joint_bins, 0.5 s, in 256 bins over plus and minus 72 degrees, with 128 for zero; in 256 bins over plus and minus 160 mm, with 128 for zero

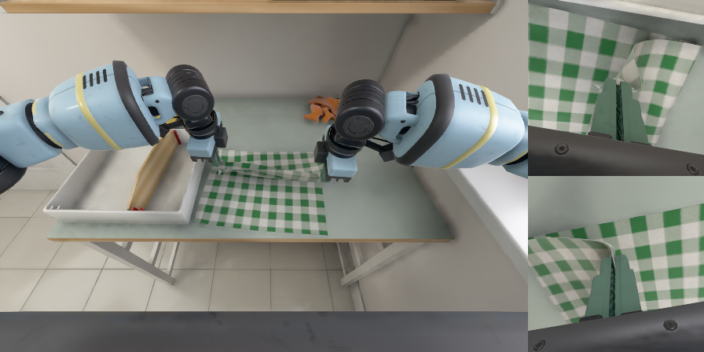R joints 114 38 -88 110 78 -88 -14, 504 -153 885, 14 0 -99, -99 8 -14, 2. L joints 114 30 -88 95 79 -87 -30, 557 129 884, 14 0 -99, 99 -9 14, 3. Torso joints 382. Base. Head 0 52. Camera 198 0 1277, 61 0 -79, 0 -100 0

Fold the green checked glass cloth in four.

119 129 122 137 128 131 138 0 119 133 123 138 130 131 132 12 128 128 128 128 128 128
